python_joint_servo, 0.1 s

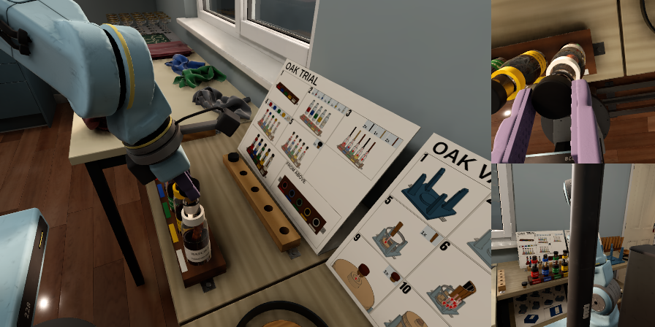R joints -28 20 -60 112 24 53 113, 510 -142 207, 34 0 -94, 1 -100 0, 30. Torso joints 405. Base. Camera 460 -444 477, 33 73 -60, 91 -41 1
arm.servo_j([-0.486, 0.341, -1.049, 1.960, 0.425, 0.926, 1.964])
arm.gripper.move(0.030)
torso.move(0.405)
base.move(0.000, 0.000, 0.000)

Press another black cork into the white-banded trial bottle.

arm.servo_j([-0.478, 0.347, -1.039, 1.969, 0.442, 0.911, 1.955])
arm.gripper.move(0.002)
